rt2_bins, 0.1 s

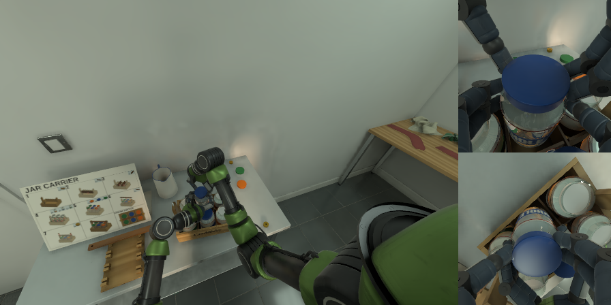R 590 -69 182, 1 -2 -100, -69 -73 1, 46, tips 0 -31 144, 12 29 146, -12 35 147. L 583 -66 143, 80 -47 -38, -51 -86 0, 62, tips 0 39 144, 12 -39 146, -12 -41 147. Base. Head -20 41. Camera 114 -29 808, 71 -26 -66, -34 -94 0

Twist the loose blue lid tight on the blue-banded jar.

0 128 128 128 128 128 128 169 128 119 130 128 135 129 128 135 129 128 128 128 128 128 128 159 128 128 128 128 128 128 128 129 127 128 128 128 128 128
